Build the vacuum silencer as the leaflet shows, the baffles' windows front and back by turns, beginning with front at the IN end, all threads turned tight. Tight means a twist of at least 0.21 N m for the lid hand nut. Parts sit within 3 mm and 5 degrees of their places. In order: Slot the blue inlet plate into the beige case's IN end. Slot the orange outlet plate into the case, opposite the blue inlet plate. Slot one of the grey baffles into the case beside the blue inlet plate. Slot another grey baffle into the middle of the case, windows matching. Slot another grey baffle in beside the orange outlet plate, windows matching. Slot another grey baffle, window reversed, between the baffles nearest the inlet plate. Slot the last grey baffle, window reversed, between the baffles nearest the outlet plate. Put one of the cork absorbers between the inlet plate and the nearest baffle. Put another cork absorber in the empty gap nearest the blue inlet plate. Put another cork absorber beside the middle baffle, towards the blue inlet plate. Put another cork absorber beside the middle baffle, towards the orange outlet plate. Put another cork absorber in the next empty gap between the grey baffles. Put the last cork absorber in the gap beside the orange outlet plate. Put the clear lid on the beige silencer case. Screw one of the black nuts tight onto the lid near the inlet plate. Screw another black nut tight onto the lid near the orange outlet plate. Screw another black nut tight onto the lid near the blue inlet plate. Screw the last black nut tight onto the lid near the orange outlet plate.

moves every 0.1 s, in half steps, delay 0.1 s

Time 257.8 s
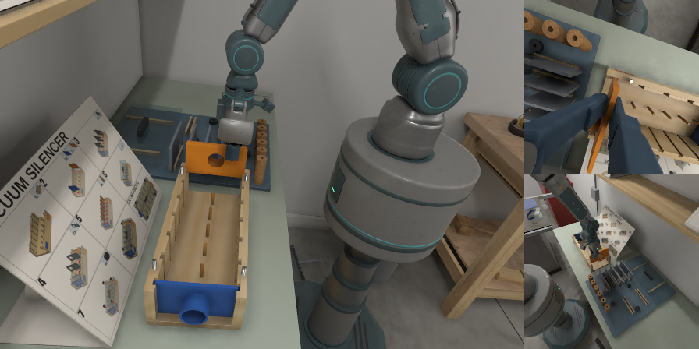C536 R500621429500600500501500400008e551475436

R502562502
R502564500
R502558500
R502542502
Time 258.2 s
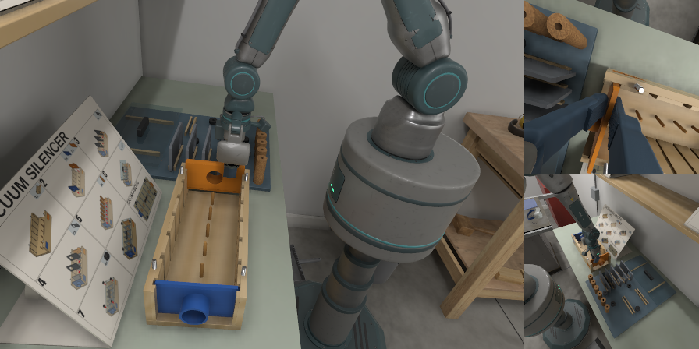C536 R499635429500600500501500400008e541483434

R502524502
R502508502
hold
hold
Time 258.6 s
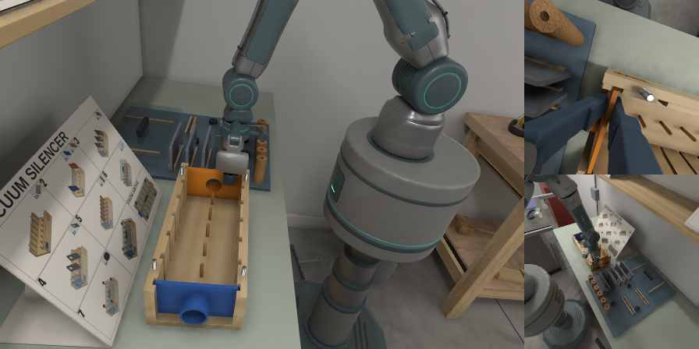C536 R499639429500600500501500400008e536487434

R504504500500500500512
hold
hold
hold
hold
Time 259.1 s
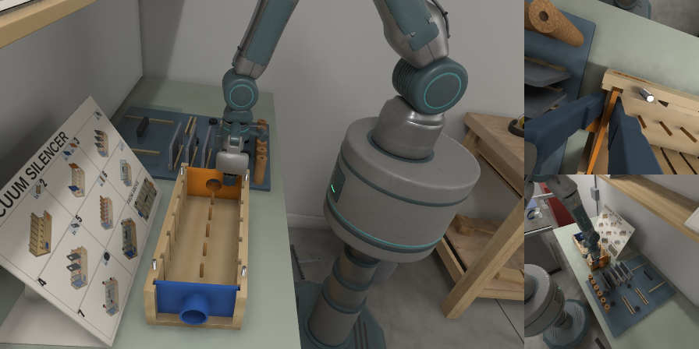C536 R499640429500600500501500400019e536487433

hold
R502496502
hold
hold
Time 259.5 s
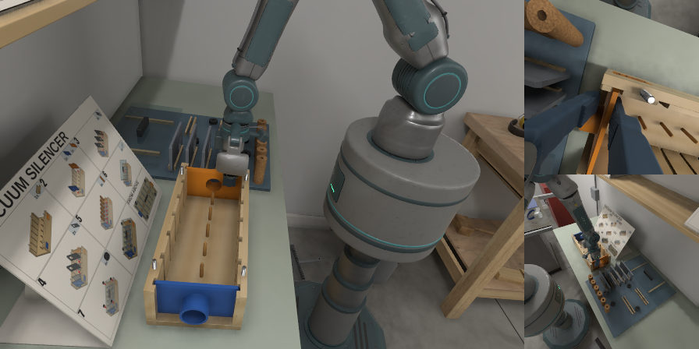C536 R499640429500600500501500400020e536487434

R502486498
R502470494
R502442494
R502422500500498500497
R494414510500490500500
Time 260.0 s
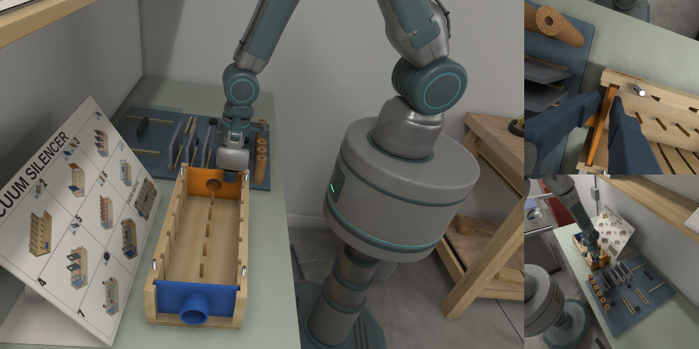C536 R499634428500600500501500400020e540484434

R483420522500480500500
R462444540500460500500
R446470559500440498500
R430490577502424498500
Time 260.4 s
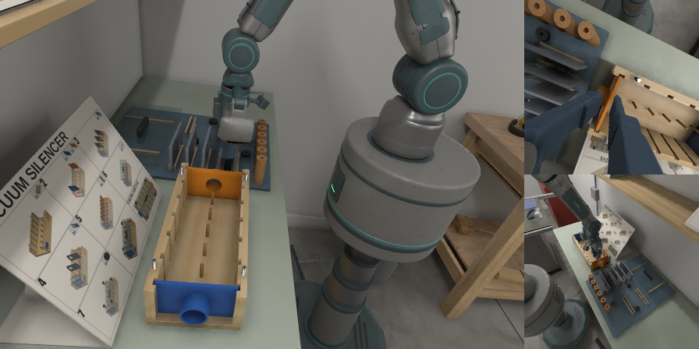C536 R496619432499600500516500401017e550476437

R422496585502414501500
R419498588502410501500
R420496588502410501500
R421498588501410501500
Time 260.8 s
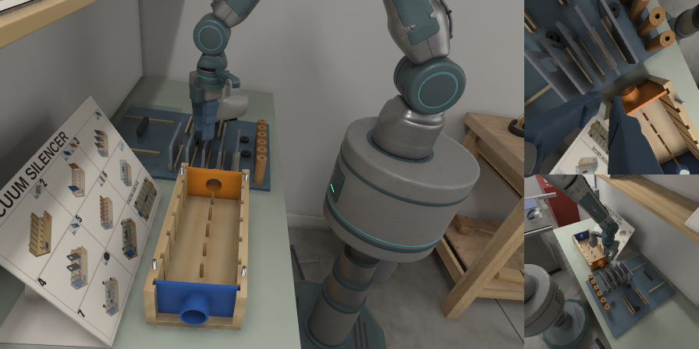C536 R480618448500600499568499427017e542481446

R423500583501412502500
R434506571503424501500
R448514558503440501500
R469530537502462502500
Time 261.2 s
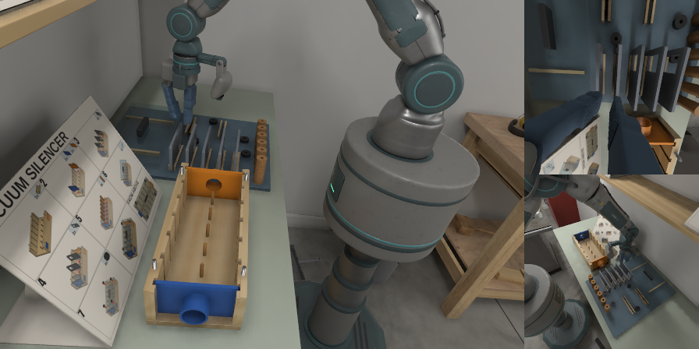C536 R464618465501600499598499480017e534490455

R484542518502480502500
R494536504
R500520500500498502500
hold
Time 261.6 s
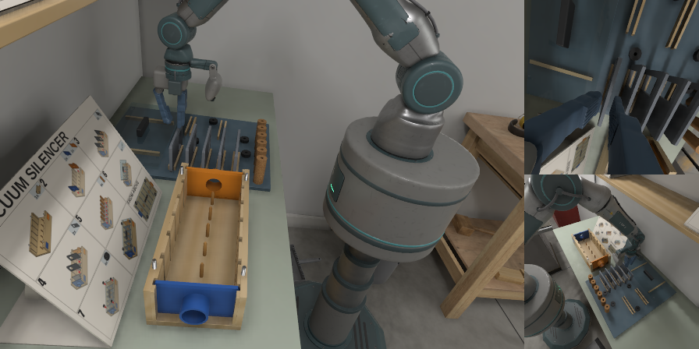C536 R459626470501600500600499498017e528497458

hold
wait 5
R502498498
hold
hold
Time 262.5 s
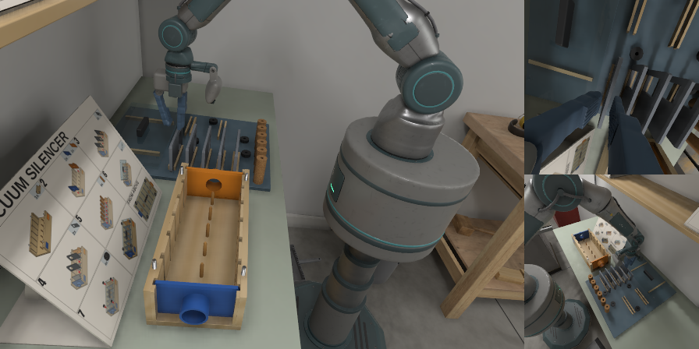C536 R459627470500600499600500499017e528497458

hold
R504510500
R504524502
R504544502
R502554502
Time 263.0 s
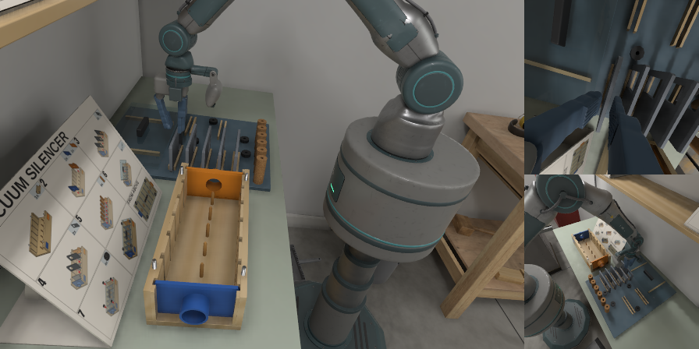C536 R459630471500600499600500499017e527499458

R500550500
R498532500
R500514498
hold
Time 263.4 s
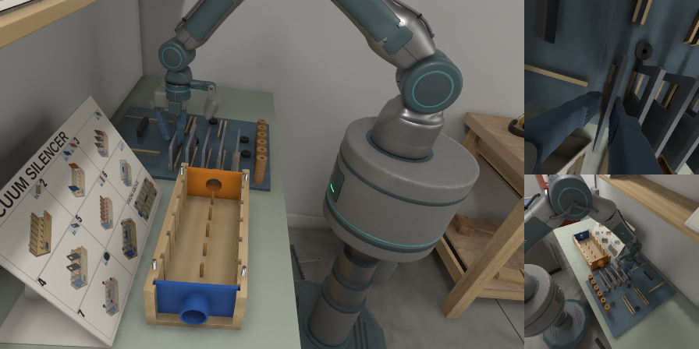C536 R459640471500600499600500498017e523505459

hold
R500496500502500500483
hold
hold
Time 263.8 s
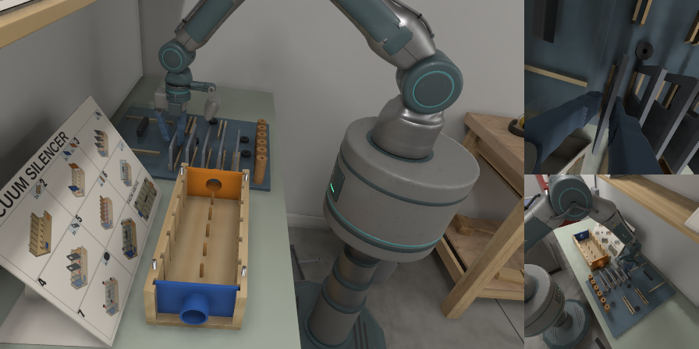C536 R459640471500600500600500499015e522505459

hold
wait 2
R502484500
R502466500
R502436500
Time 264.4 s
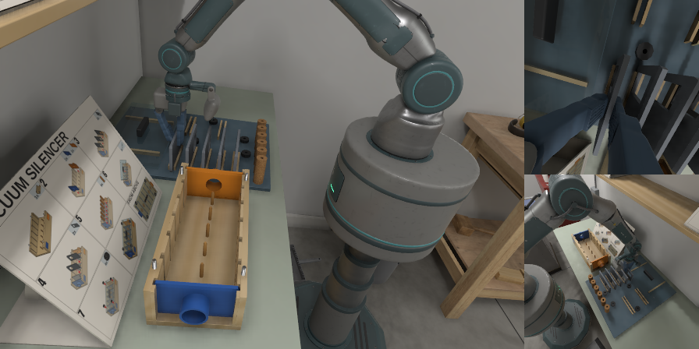C536 R459639471500600500600500498008e522505458

R504412498
R506390490498504500500
R510386474498510500500
R517402448500520500500
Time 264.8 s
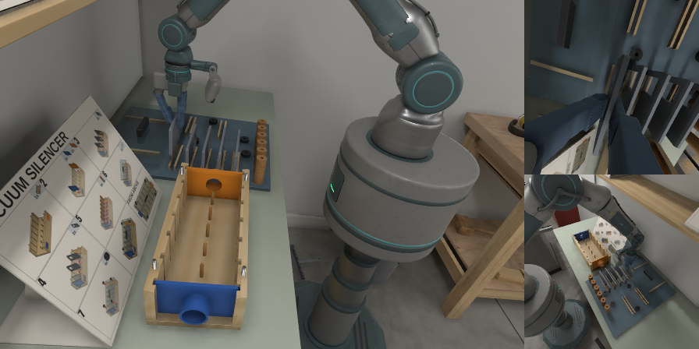C536 R459623470500600500600500498008e529495457

R525428419500530500500
R531462393500540500500
R535482378500546498500
R537496373498550498500
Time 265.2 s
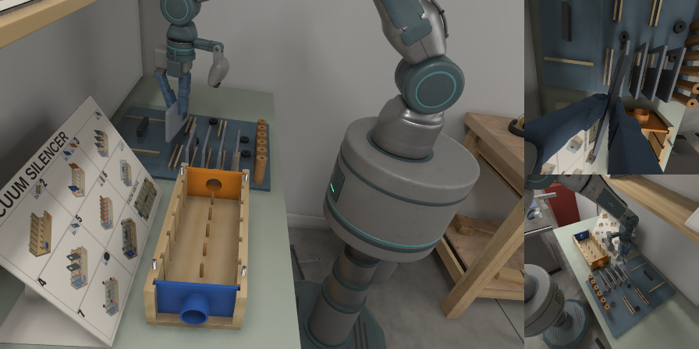C536 R463608455499600500597501477008e539484449

R536496371498550501500
R539498373498550501500
R540498372497548499500
R539498374497550499500
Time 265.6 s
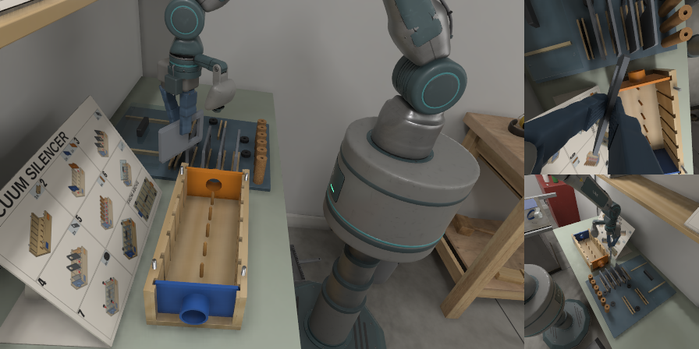C536 R470607429500600501583501444008e543481436

R539498372497550500500
R538498372497550500500
R540498373497548500500
R537498374497548500500
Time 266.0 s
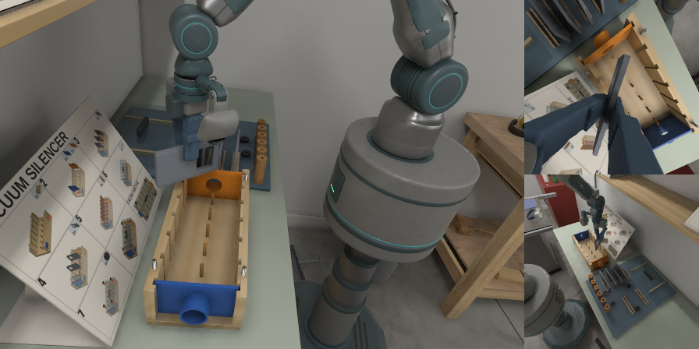C536 R478607402500600501558501419008e547480424

R538498374497550501500
R539498374497550501500
R538498377498548499500
R534504393498542499500
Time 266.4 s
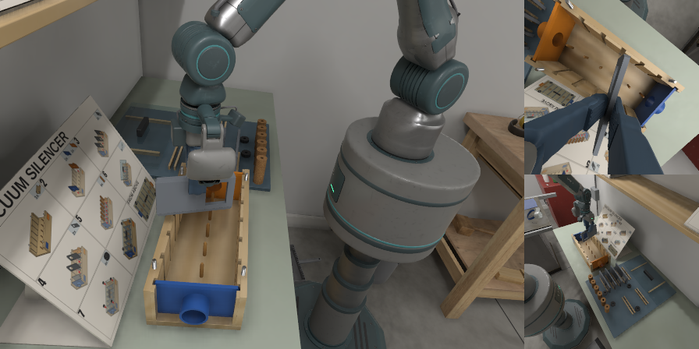C536 R485608376500600501526501403008e550482411

R526512415496534499500
R515518451496520500500
R507522480498508500500
R502520496
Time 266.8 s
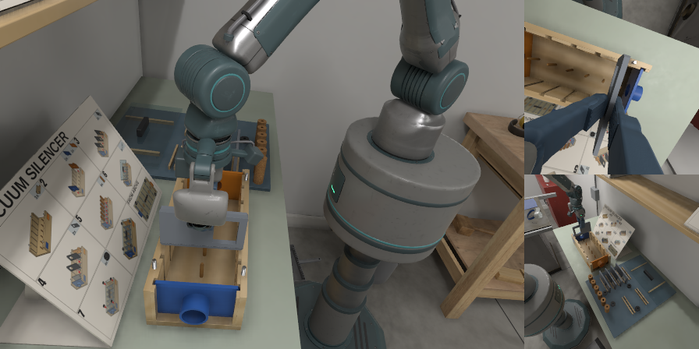C536 R491610358500600501502501400008e551486402

R502514500
R504510502
R502506502
R502502502
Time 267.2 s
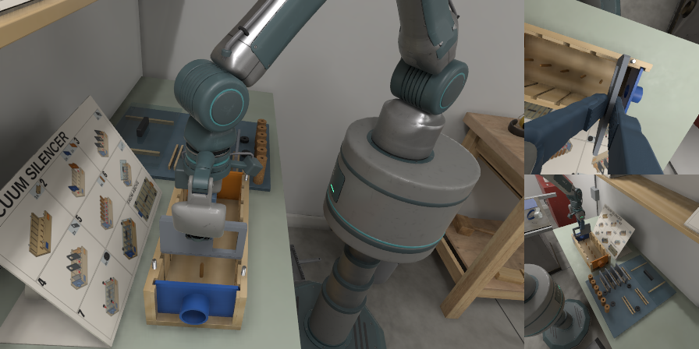C536 R491614357500600500501500400008e549488400

hold
hold
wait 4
R502496504
hold
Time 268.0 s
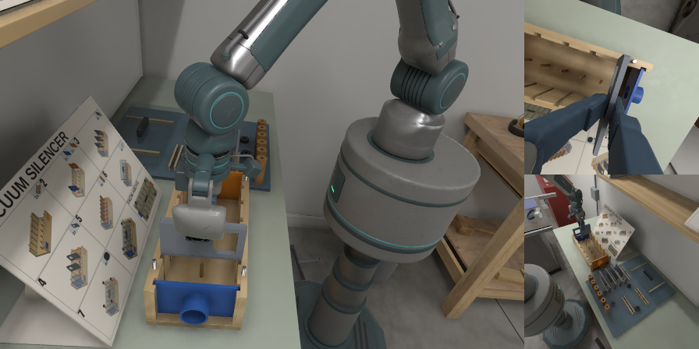C536 R491615357500600500501500400008e549488400

hold
hold
R502504504
R500510504500502498500
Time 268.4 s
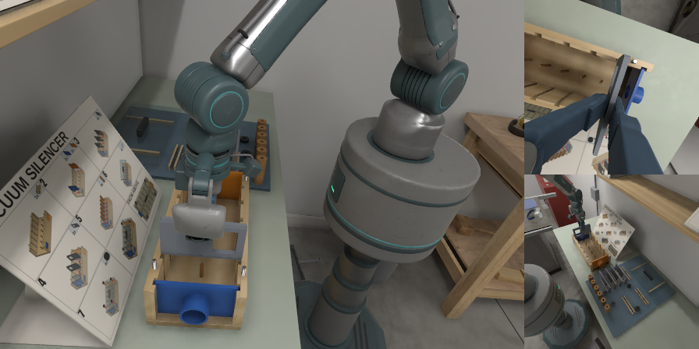C536 R491615357500600500501500400008e549488400

R502510504
R502504502498500500500
R504504502
R502512502
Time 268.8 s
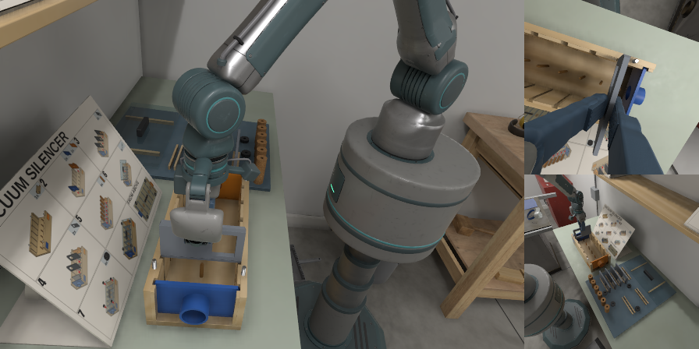C536 R490617358501600500501500400008e548489400

R502528502
R502544502
R502554502
R502562502
